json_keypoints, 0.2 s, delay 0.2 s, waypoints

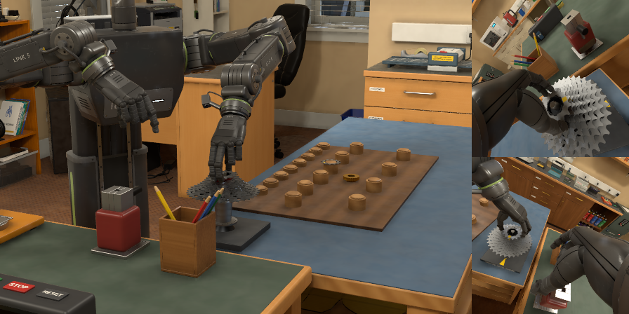R 575 -210 247, -11 27 -96, 92 39 0, 48, tips 12 -2 105, 12 80 105, 5 37 62, -8 34 55, -18 32 50. L 621 -49 136, 2 2 -100, -65 76 0, 55, tips 12 -5 105, 20 -74 105, 5 -73 105, -8 -35 50, -18 -34 46. Base. Camera 1859 -799 557, -82 52 -26, 53 84 -1
{"right": {"points": [588.8, -243.1, 361.3, 543.7, -223.5, 246.6, 606.3, -197.2, 246.6], "thumb": [12.4, -2.1, 104.8], "index": [12.4, 80.2, 105.3], "middle": [5.3, 36.7, 62.1], "ring": [-7.9, 33.5, 55.3], "little": [-17.6, 32.5, 49.8]}, "left": {"points": [618.7, -50.4, 255.7, 596.3, -19.8, 135.8, 644.9, -77.3, 135.7], "thumb": [12.4, -5.3, 104.6], "index": [20.1, -73.6, 105.3], "middle": [5.3, -72.9, 104.7], "ring": [-8.3, -35.0, 50.2], "little": [-17.9, -33.9, 45.9]}, "base": [0.0, 0.0, 0.000]}

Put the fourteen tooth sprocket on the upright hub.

{"right": {"points": [589.1, -243.3, 361.0, 544.0, -223.8, 246.4, 606.6, -197.5, 246.4], "thumb": [12.0, -1.8, 104.7], "index": [12.4, 79.6, 105.2], "middle": [5.3, 36.7, 62.2], "ring": [-8.1, 33.6, 54.7], "little": [-17.7, 33.0, 50.1]}, "left": {"points": [619.1, -50.4, 254.5, 597.1, -20.3, 134.6, 644.6, -76.5, 134.5], "thumb": [12.5, -5.2, 104.5], "middle": [5.3, -72.9, 104.6], "ring": [-8.3, -35.1, 49.9], "little": [-17.1, -33.7, 46.1]}, "base": [0.1, -0.1, -0.001]}
